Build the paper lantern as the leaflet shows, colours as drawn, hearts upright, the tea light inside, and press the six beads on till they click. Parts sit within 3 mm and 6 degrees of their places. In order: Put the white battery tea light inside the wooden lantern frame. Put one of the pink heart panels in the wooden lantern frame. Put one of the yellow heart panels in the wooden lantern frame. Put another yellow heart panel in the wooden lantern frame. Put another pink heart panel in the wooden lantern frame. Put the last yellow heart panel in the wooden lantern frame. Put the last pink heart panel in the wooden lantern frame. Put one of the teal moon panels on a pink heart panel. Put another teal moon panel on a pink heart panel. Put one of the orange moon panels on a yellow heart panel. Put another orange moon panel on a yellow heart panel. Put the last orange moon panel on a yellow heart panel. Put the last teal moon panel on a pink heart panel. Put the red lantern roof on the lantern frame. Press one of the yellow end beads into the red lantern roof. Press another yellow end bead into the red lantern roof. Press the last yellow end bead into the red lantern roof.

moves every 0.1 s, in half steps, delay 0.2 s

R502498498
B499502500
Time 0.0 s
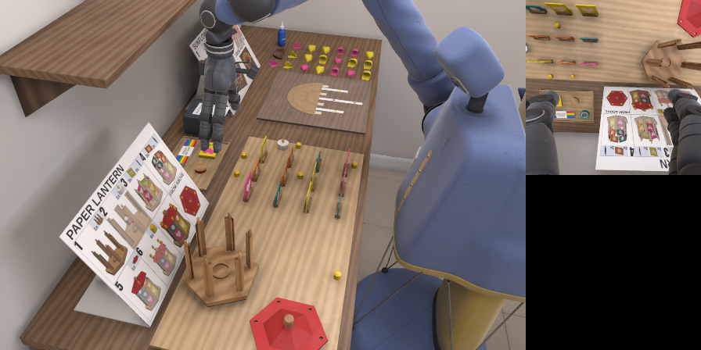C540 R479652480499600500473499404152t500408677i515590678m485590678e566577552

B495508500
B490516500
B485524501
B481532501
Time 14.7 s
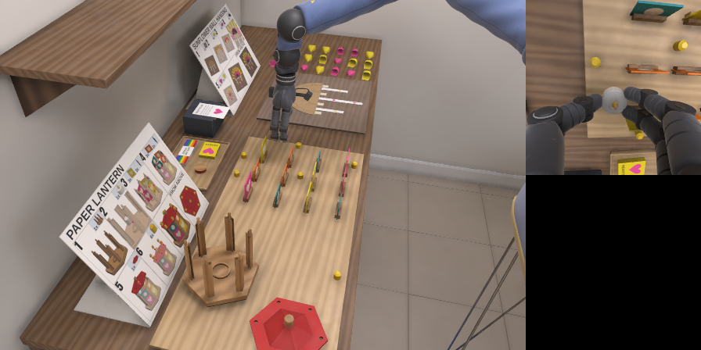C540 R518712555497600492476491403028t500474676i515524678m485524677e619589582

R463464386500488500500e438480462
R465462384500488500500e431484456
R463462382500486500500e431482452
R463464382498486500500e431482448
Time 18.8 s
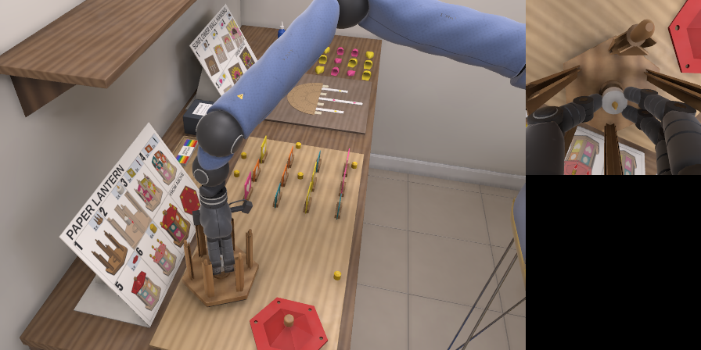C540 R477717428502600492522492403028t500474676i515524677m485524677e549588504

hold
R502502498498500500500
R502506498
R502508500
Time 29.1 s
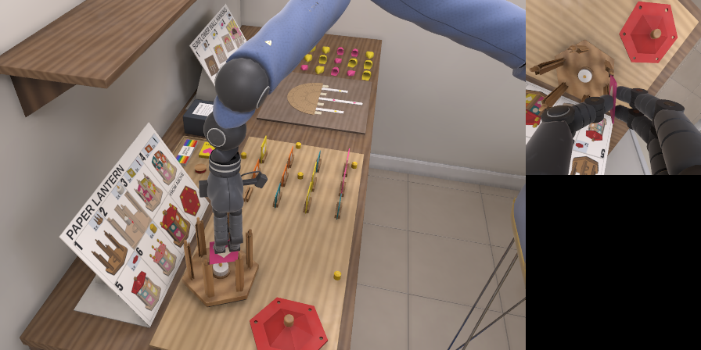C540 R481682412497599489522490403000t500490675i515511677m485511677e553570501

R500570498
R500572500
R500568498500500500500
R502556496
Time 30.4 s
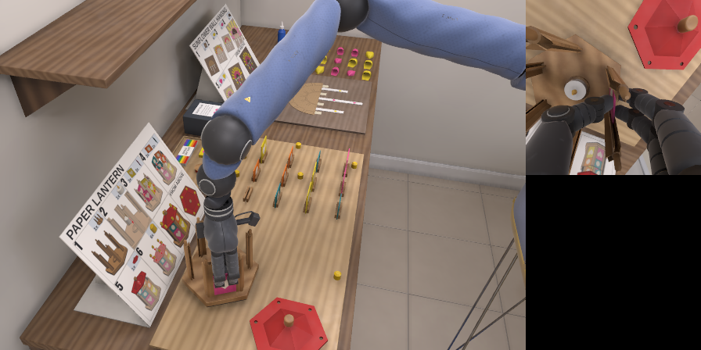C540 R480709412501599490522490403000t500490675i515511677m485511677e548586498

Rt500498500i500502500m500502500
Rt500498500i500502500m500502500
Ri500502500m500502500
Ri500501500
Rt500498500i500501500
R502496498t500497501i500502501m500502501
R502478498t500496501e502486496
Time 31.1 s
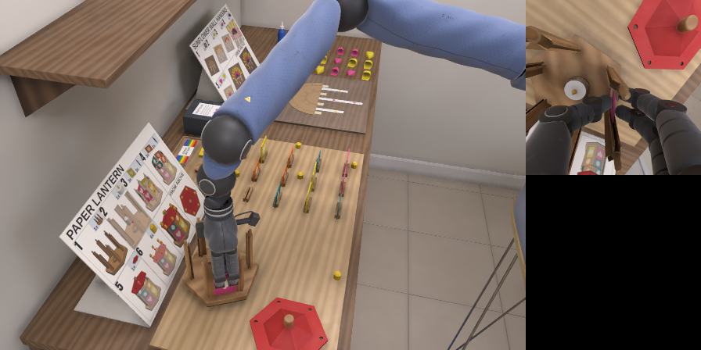C540 R480708412501599490522490403005t500487675i515514677m485514677e548586498

R500454498i500502501m500502501e504472494
R502420496e510456499
R502396498i500501500e514444499
R502388500t500499500i500501500m500501500e516438497
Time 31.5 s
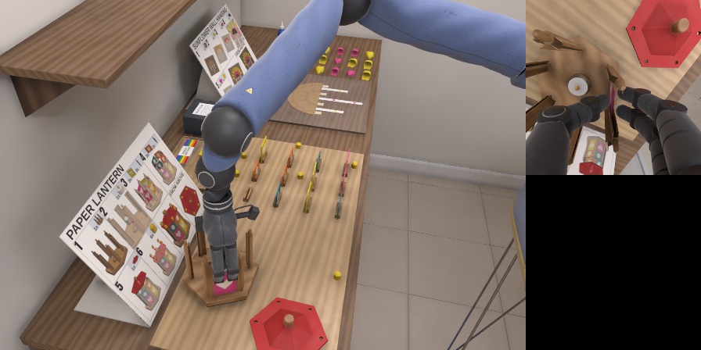C540 R480699411501599490522490403010t500483676i515515678m485515678e549580498

R504396504500498500500e516444499
R517426521502490498500e521456517
R535462544502482498500e524470537
R552496569502472500500e532482562
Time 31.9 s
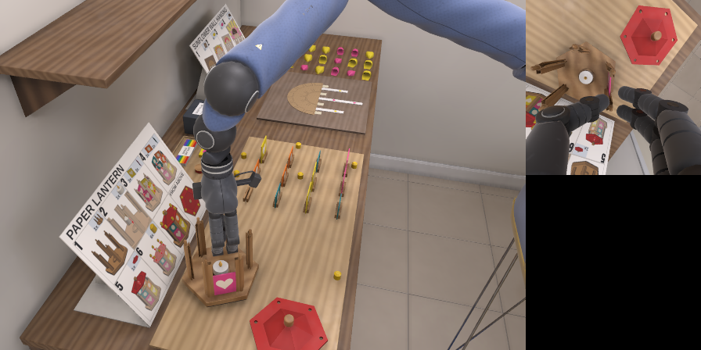C540 R482678414501600490525490404012t500482676i515516678m485516678e554566501

R563518588502464500500e537492578
R570530594502460500500e541500586
R572532594502460500500e543500582
R572532592502462498500e545500578
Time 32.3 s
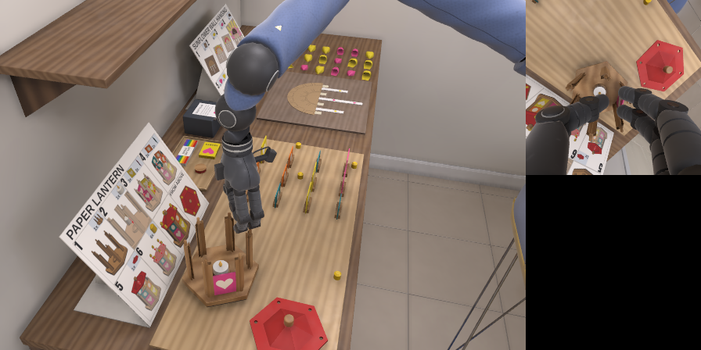C540 R494681432502600492548492413012t500482676i515516678m485516678e562563518

R572532594502460498500e549502577
R570532594502460498500e551502575
R570532596502462498500e552504573
R570530594502462498500e554502569
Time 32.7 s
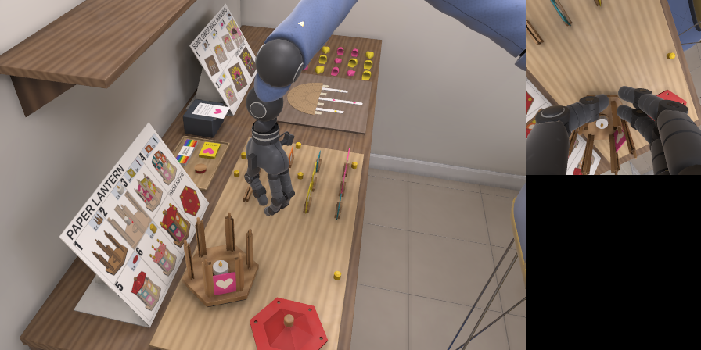C540 R510689453504600494572493431012t500482676i515516678m485516678e573563535

R570532594500460498500e556506567
R570530592500462498500e558508565
R570532592502462498500e558510563
R563532584502464498500e554520559
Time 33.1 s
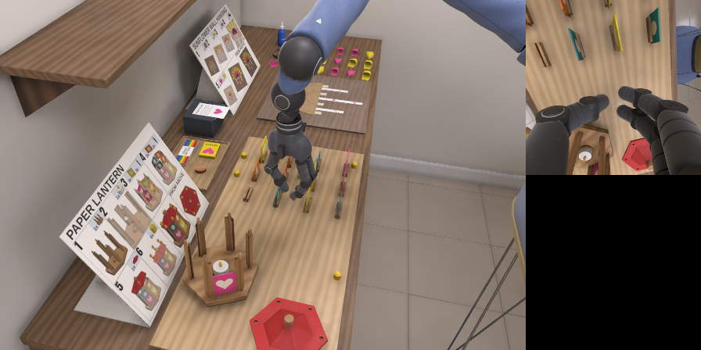C540 R524696475507600495589492455012t500482676i515516678m485516678e586563550

R552534571500470498500e548546561
R533534542500482498500e527552543
R515532517
R504518500502498500500
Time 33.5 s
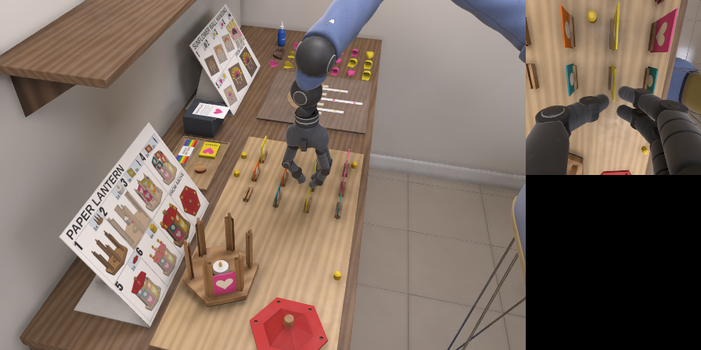C540 R535704490508600497596491475012t500482676i515516678m485516678e596570563

R502504496
hold
hold
hold
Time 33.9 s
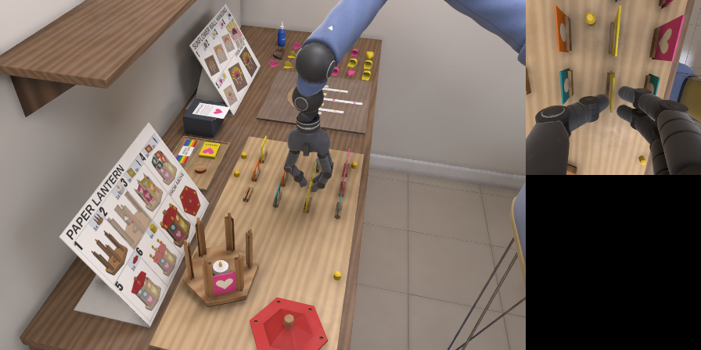C540 R536707491509600497597491476012t500482676i515516678m485516678e596572563

R500512498
R500526498502500500500
R502530498
R502526498
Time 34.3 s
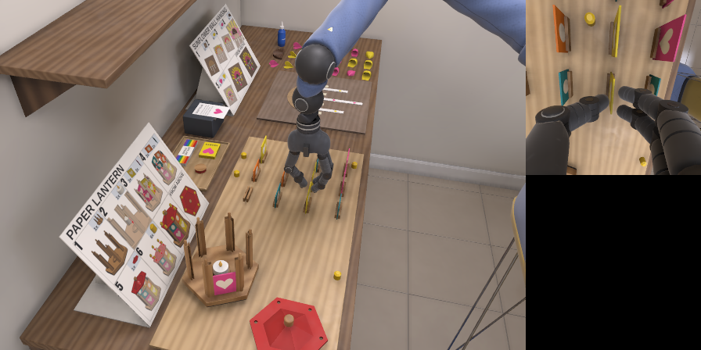C540 R536710491509600498597491476012t500482676i515516678m485516678e595574563

R502514498
hold
hold
R502498496
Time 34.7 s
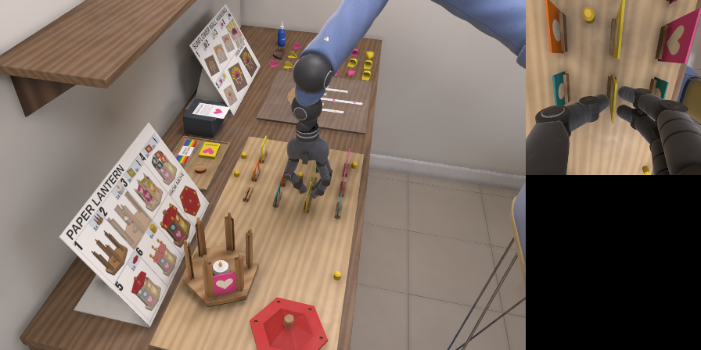C540 R536714491509600498597491476012t500482676i515516678m485516678e594576563

hold
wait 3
Rt500504501i500495500m500495500
hold
Rt500504500i500495500m500495500
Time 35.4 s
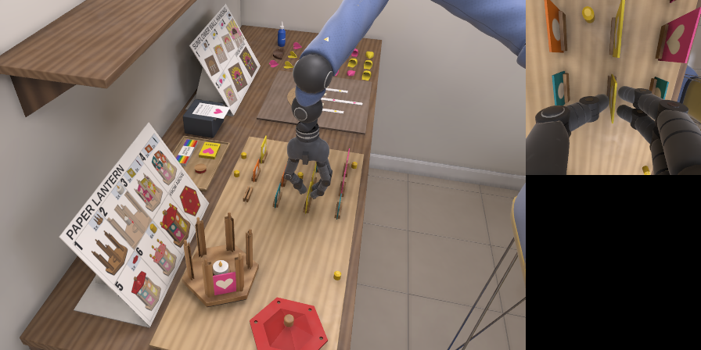C540 R536714491509600498597491476011t500483676i515516678m485516678e594576563

Rt500506500i500495500m500495500
Rt500506500i500495500m500495500
Rt500501500i500499500m500498500
Rt500504497i500496498m500496498
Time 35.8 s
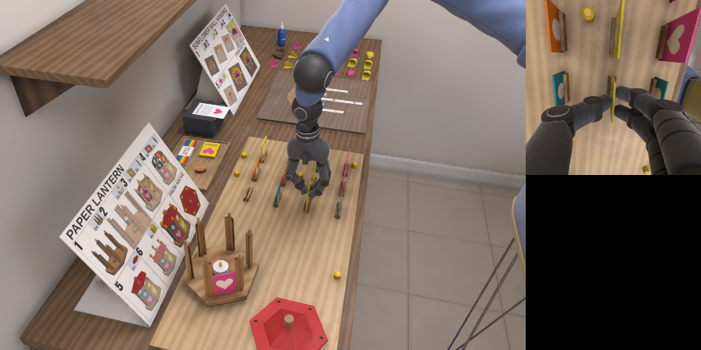C540 R536714491509600498597491476000t500488677i515511679m485511679e594576563

Rt500509495i500492496m500492496
Rt500514493i500490495m500490495
Rt500513494
R502486496t500513494i500490496
R502464496
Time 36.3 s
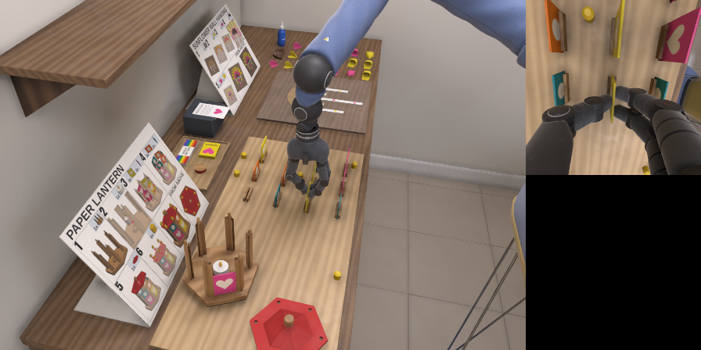C540 R536714491509600498597491476000t500489676i515509678m485509678e594576563

R496432492500498500500e512464497
R485404483500494500500e509446487
R468394464500486500500e490438467
R446402441500478498500e465442444
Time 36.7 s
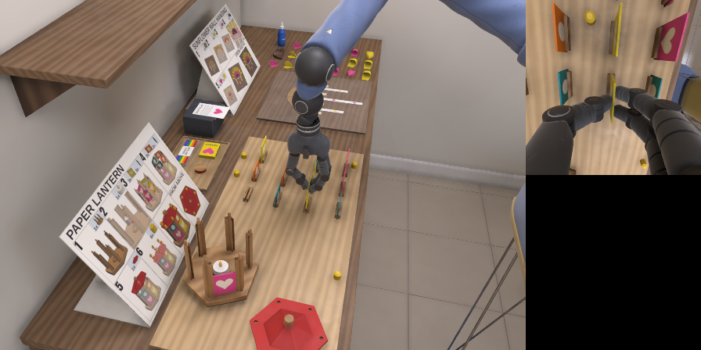C540 R535704490508600498597491477000t500489676i515509678m485509678e596569562

R427420424500472498500e443452425
R419442415498468498500e433466416
R414456409498466500500e428472408
R414462409498464500500e428476400
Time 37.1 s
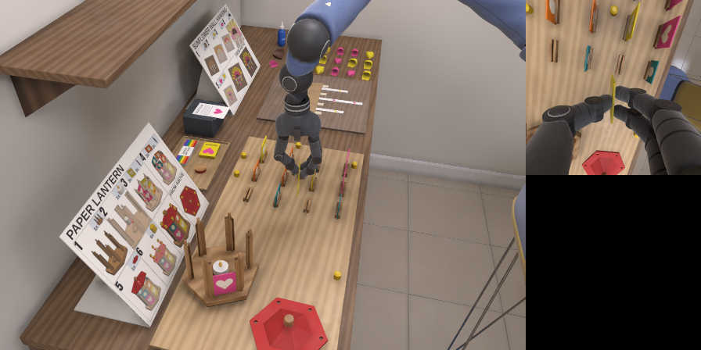C540 R522685477509600499599491494000t500489676i515509678m485509678e585557546

R414462407498464500500e432480398
R414462407498464500500e438482393
R414462407498464502500e441486389
R412462405498464502500e445488383
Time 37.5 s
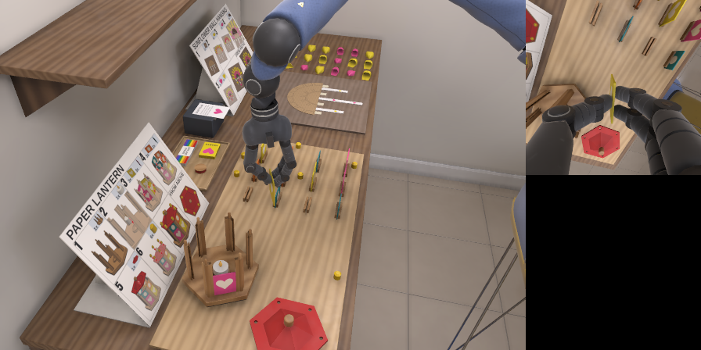C540 R503677457510599500597490521000t500489676i515509678m485509678e571552523

R414462407496466500500e451488379
R414464409496466500500
R414468409498466502500
R417474411498466502500
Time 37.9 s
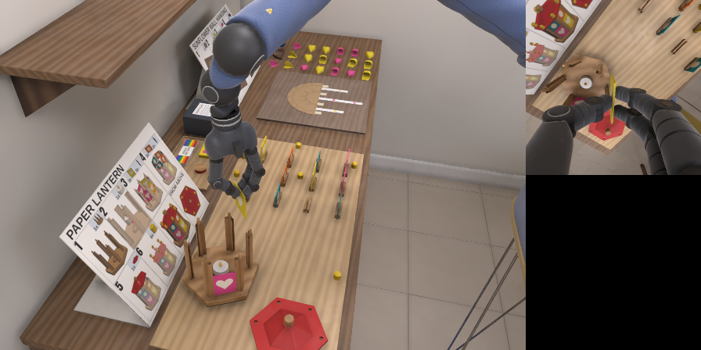C540 R484669437511599500588490546000t500489676i515509678m485509678e560548495

R429494424498470502500
R446520441498478502500
R468540464500486502500
R487544485500494502500
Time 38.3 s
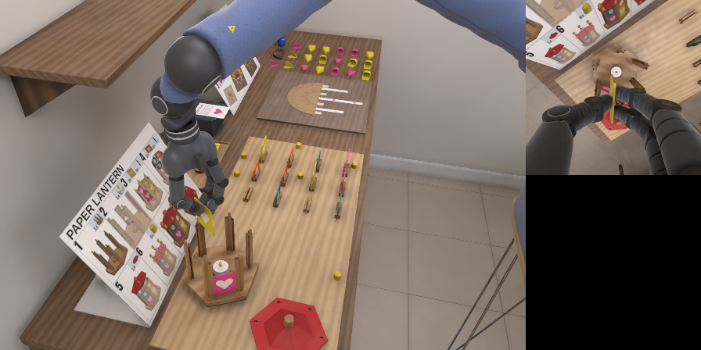C540 R468666419511599501574491566000t500489676i515509678m485509678e553552470

R500534498
R504514502
hold
hold
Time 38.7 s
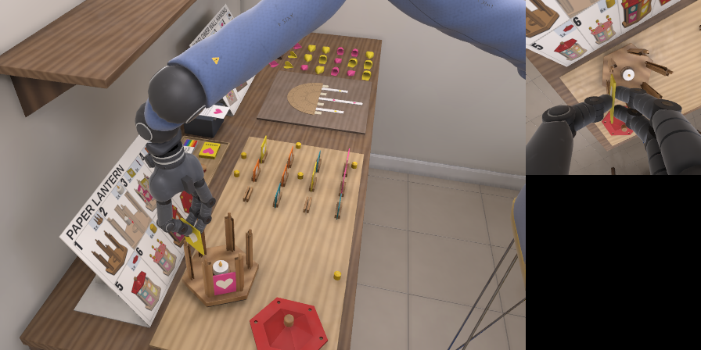C540 R464674416511599502571491570000t500489676i515509678m485509678e551556467

hold
hold
hold
R502498502
hold
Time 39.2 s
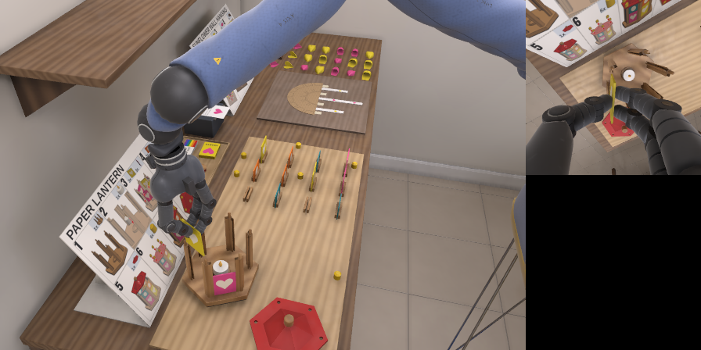C540 R464674416510599502572491569000t500489676i515509678m485509678e551556467

hold
hold
R504510498498502502500
R504520498
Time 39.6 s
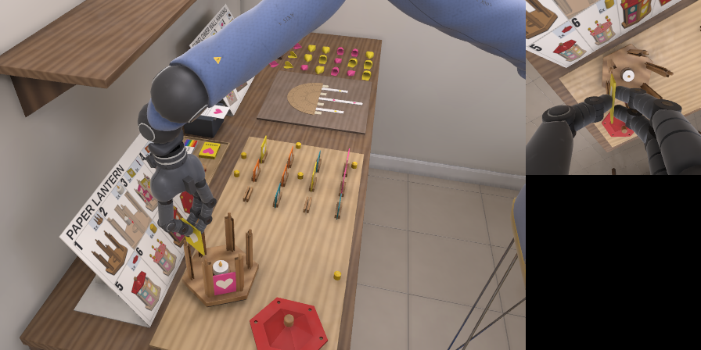C540 R464674417510599502572491569000t500489676i515509678m485509678e551556468

R504522500
R502516496
R500510498
R500506500
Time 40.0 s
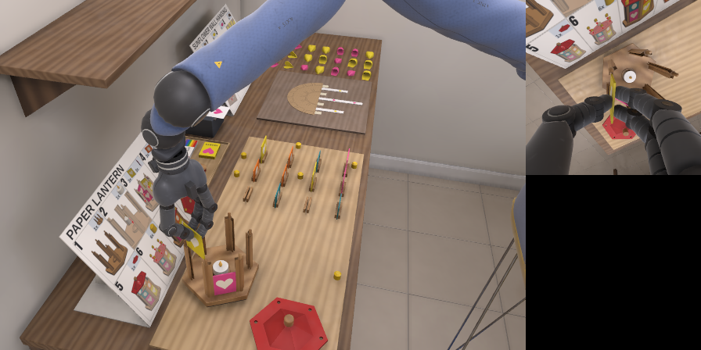C540 R465679417510600501572493569000t500489676i515509678m485509678e550559470

R502508500500500502500
R504512496502500504500
R506524494506500506500
R508540492508500508500
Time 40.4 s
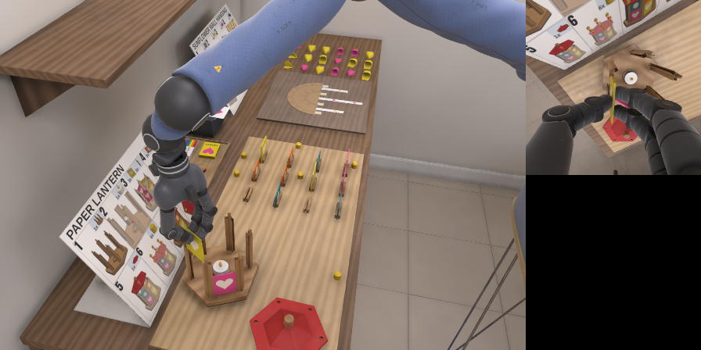C540 R464681417508600501572493569000t500489676i515509678m485509678e550560471

R508558492
R504570494502500504500
R502574498
R502568498
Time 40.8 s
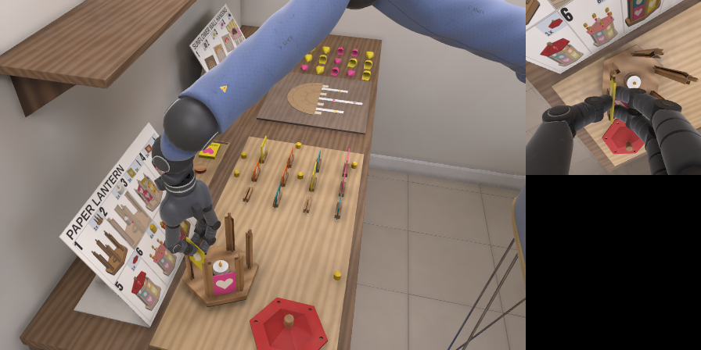C540 R465693416505600505573493568000t500489676i515509678m485509678e547566470

R502556498500500500500
R502540498
R502524498
R502512498
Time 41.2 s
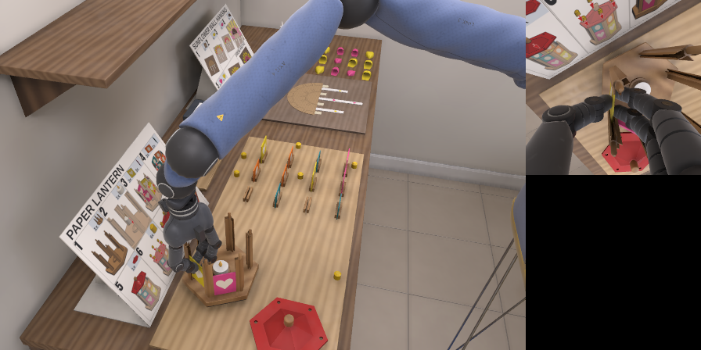C540 R465706416505600505573493568000t500489676i515509678m485509678e545574470

R502504498
hold
hold
Rt500510496i500492497m500493497
